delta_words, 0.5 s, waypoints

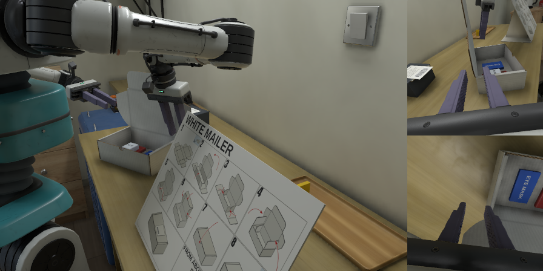R -88 374 946, 15 97 18, -84 3 54, 38. L -363 344 1176, 81 26 -53, -55 0 -84, 32. Base. Camera 494, -1 38 93, 100 3 0

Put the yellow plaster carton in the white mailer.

R right 160 down 7 near 99 cw 8 tipleft 2 close 4 L right 0 B500500500
